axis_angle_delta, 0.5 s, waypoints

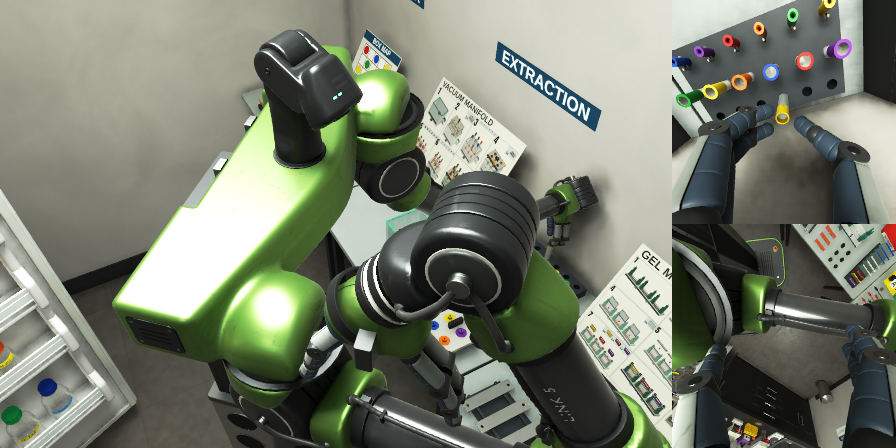R 210 -267 1637, 0 0 -100, 100 0 0, 126, tips 0 -75 146, 12 74 147, -12 74 147. L 457 696 919, 0 -1 -100, -35 94 -2, 22, tips 0 20 146, 12 -19 147, -12 -18 146. Base. Camera 290 -540 2148, -26 66 -71, 95 30 -7

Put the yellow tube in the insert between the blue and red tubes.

right position: 0.0 0.0 0.0; rotation: 0.72 -0.66 -0.23 0.1
left position: 0.0 0.0 -1.6; rotation: 0.73 -0.60 0.33 0.1; gripper: 2.0; thumb: 0.0 -0.2 0.0; index: 0.0 0.2 0.0; middle: 0.0 0.2 0.0
base: 0.0 0.0 0.0
